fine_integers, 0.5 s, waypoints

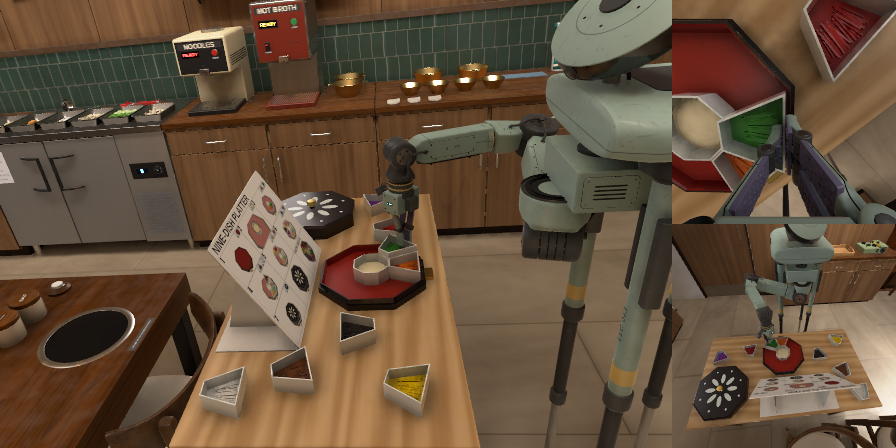R 527 -250 64, 1 1 -100, -69 -72 -1, 3. Base. Camera 528 910 731, 13 -88 -46, -99 -10 -10
52741,-24960,6436,-29033,11714,-68,266,0,0,0

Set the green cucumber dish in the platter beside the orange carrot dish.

52749,-24937,4930,-29015,11710,-94,0,-17,-9,-1
